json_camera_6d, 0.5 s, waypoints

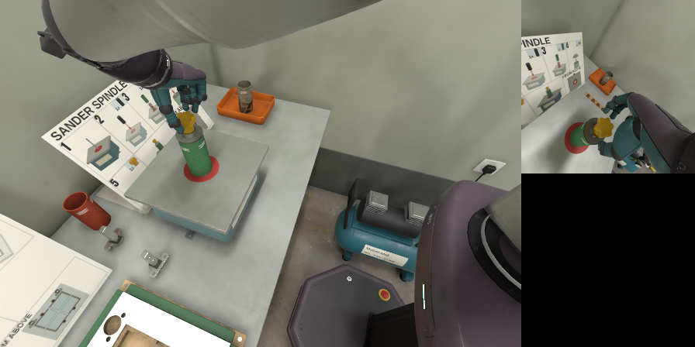R -152 -114 466, 1 60 80, 21 -78 59, 50, tips 9 14 124, 26 81 125, 5 78 125, -10 42 58, -22 40 52. Base. Camera 617, -1 -60 -80
{"arm": {"position": [-0.152, -0.114, 0.466], "rotation": [-0.977, -0.162, 0.137, 0.212, -0.780, 0.589], "gripper": 0.050, "thumb": [0.009, 0.014, 0.124], "index": [0.026, 0.081, 0.125], "middle": [0.005, 0.078, 0.125], "ring": [-0.010, 0.042, 0.058], "little": [-0.022, 0.040, 0.052]}, "base": [0.000, 0.000, 0.000]}

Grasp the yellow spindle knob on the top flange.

{"arm": {"position": [-0.124, -0.127, 0.423], "rotation": [-0.992, -0.128, 0.003, 0.108, -0.827, 0.552], "gripper": 0.070, "thumb": [0.014, 0.004, 0.125], "index": [0.024, 0.090, 0.125], "middle": [0.006, 0.090, 0.125], "ring": [-0.010, 0.040, 0.065], "little": [-0.021, 0.039, 0.059]}, "base": [0.000, 0.000, 0.000]}
